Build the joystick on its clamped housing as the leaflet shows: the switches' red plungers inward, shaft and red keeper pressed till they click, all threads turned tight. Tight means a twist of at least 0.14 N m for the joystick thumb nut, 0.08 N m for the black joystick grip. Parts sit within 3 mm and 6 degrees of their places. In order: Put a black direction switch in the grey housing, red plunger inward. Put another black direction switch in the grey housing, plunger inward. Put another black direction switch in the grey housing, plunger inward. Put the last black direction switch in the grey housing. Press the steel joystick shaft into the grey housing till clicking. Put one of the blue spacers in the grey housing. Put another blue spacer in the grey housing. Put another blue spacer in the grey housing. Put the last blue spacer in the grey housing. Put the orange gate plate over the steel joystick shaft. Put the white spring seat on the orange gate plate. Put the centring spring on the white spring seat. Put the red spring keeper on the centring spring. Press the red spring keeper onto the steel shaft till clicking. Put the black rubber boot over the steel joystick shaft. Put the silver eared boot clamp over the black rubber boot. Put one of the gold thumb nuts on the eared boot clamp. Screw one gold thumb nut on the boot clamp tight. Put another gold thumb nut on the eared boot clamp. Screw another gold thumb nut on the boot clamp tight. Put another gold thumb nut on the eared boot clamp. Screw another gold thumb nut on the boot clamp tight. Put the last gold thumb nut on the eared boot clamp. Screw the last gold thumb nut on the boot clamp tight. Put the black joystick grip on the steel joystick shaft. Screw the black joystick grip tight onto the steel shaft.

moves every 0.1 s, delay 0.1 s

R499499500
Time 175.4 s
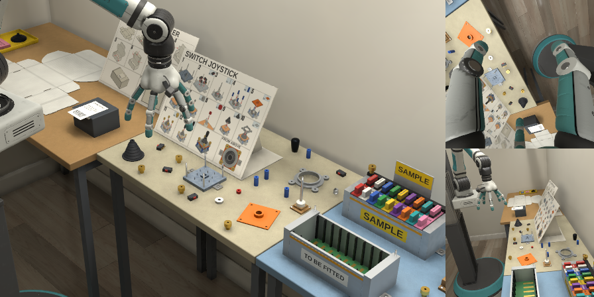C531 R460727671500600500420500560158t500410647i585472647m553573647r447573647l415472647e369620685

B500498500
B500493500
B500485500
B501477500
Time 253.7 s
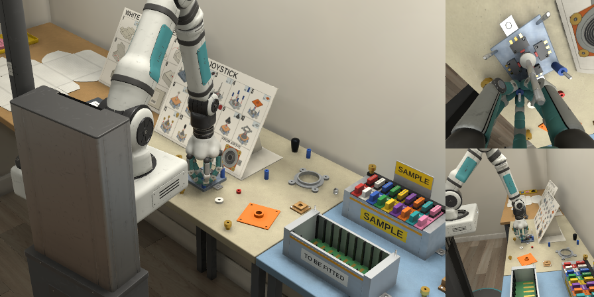C531 R486796702499600499574500433012t500487647i512496647m508512648r491513647l486496647e470638670

Rt500492499i505498499m504505499r496505499l494497499
Rt500494499i505498500m503504499r497504500l495498500
Rt500496500r498502501l498499501
Rr500500501
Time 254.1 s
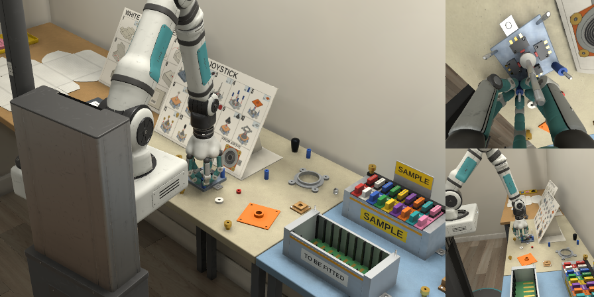C531 R486796702499600499574500433023t500481646i517495646m511515646r488517646l482494646e470638670

Rr501498500l501500500
hold
Rt500501500r501499500
hold
R500498499t500498500i503499500m501501500r499502500l497499500
R500492499t500495500i505498500m503504500r497504500l495498500
R500485499
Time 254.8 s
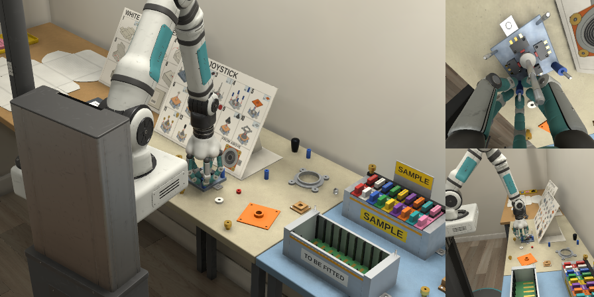C531 R486796702499600499574500433024t500480646i519494646m512516646r488516647l481494647e469638670

R502477499500499500500l497499500
R506473500500495500500m501501500
R520476503501484500500
R536482506501473501500
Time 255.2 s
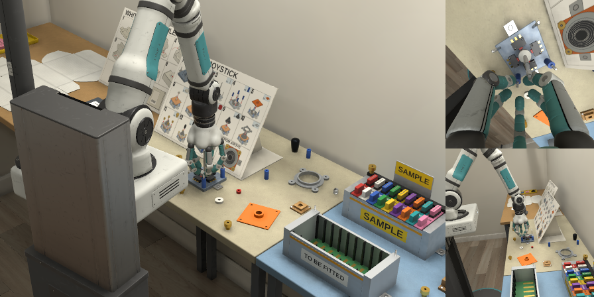C531 R490785703500600500582500442032t500476646i522492646m514520646r486519647l477492647e467631662

R545491506501467502500
R547500506502464501500
R545504506503462501500
R542503506503460501500
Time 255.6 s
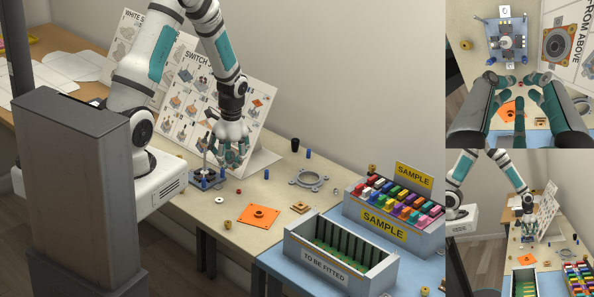C531 R507783706497600501599503485032t500476646i522492646m514519646r486519647l477492647e474634661

R539502507503459500500
R536501508503457500500
R534501508504456499500
R532503508505455499500
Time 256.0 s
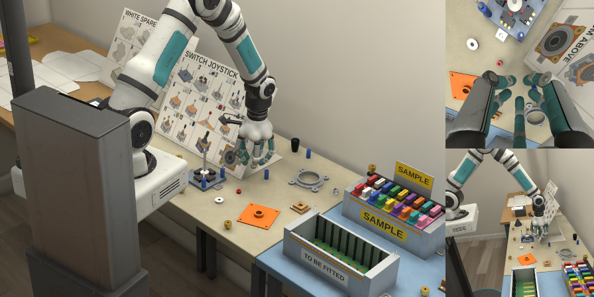C531 R524784710494600503588504547032t500476646i522492646m514519646r486519647l477492647e484640663

R527507510504457499500
R518514512504463499500
R509518512503473499500
R502517508502485500500
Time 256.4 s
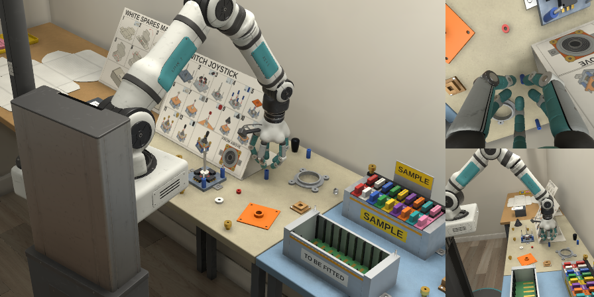C531 R535790715492600506544498590032t500476646i522492646m514519646r486519647l477493647e492650666

R499512504501494500500
R499505500
hold
hold
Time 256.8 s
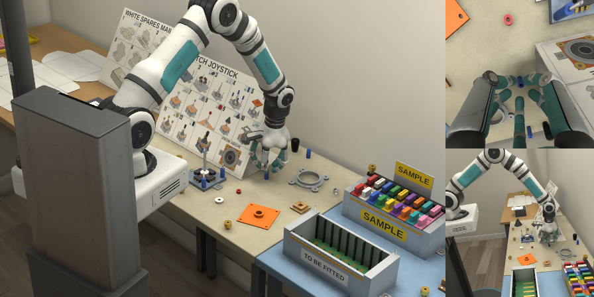C531 R534794716492599506539498592032t500476646i522492646m514519646r486519647l477493647e494652668

hold
R499504501t500503500i498501500m498498500r502497500l503501500
R498509502t500504500i496502500m497497500r503496500l504501500
R498512502t500502500i498501500m499498500r501498500l502501500
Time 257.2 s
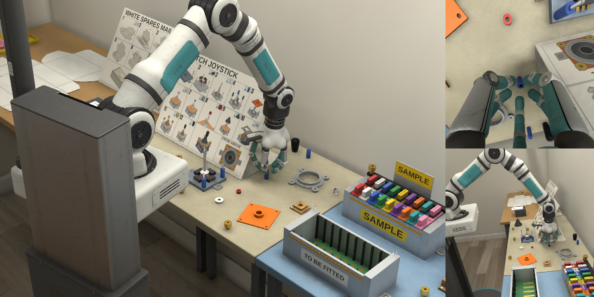C531 R534796717492599506539498592028t500478646i521493646m513518646r487518647l479493647e494654669

R498511500t500503499i495502498m497496498r503496498l505502498
R498507499t500501500i499500500m500499500r501499500l501501500
Rt500501499i498501499m499498499r502498499l503501499
R500499499t500504498i494502497m496495497r504494497l506502497
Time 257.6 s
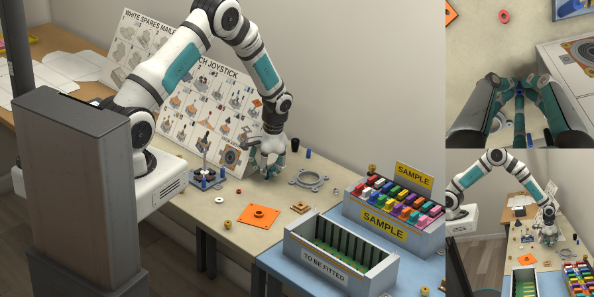C531 R534799717492599506539498592023t500480646i518494646m512516646r489515646l482494646e495656670

Rt500508496i489504494m493490494r507490494l512504494
Rt500499501i502499501m501502501r499501501l499499501
Rt500499502i506498503m503504503r498504503l495498503
Rt500496502i504499502m503504503r498503502l497499502
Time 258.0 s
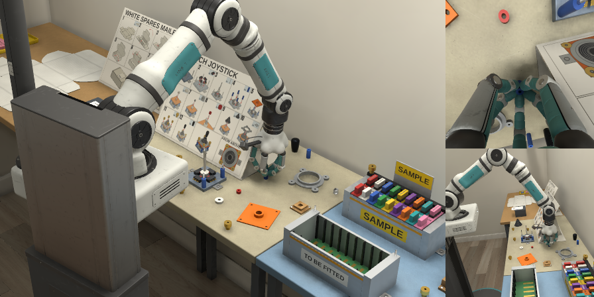C531 R534799717492599506539498592017t500483645i516495645m510514645r491513645l485495645e495656670

Rt500502499i496501499m497497499r503496498l504502498
Rt500507496i489504494m493491494r507491494l511504494
Rt500502501i500500501m500500501r500499501l501500501
Rt500501503i505499503m502502503r497504503l495498503
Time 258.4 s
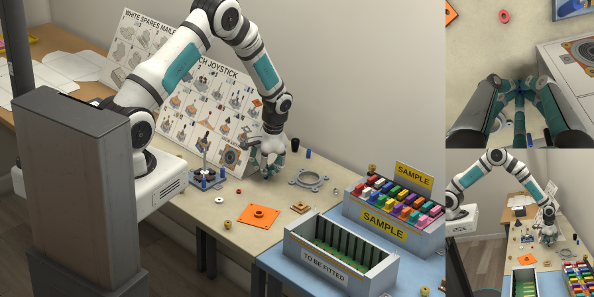C531 R534799717492599506539498592011t500486644i514496644m508511644r493510644l488496644e495656670

Rt500497501i501500501m501501501r499501501l499500501
Rt500504497i492503496m495493496r505493496l508503496
Rt500509494i485505492m491488492r509488492l515505492
Rt500502502i500500502m500500502r500500502l500500502
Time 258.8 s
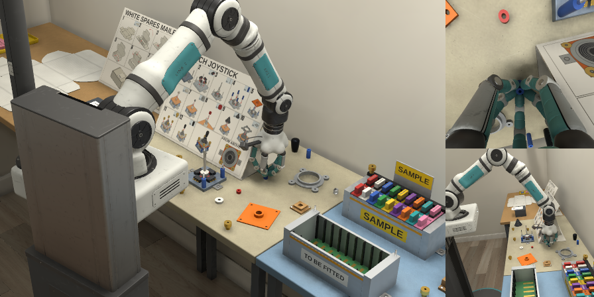C531 R534799717492599506539498592009t500486644i513496644m507510644r493509644l488496645e495656670

Rt500499501i500500501m501501501r499501501l499500500
Rt500502498i495501497m497496497r503496497l505502497
Rt500507495i488503492m493490492r507491492l511504492
R500499499i489503493m494491493r506492493l510503493
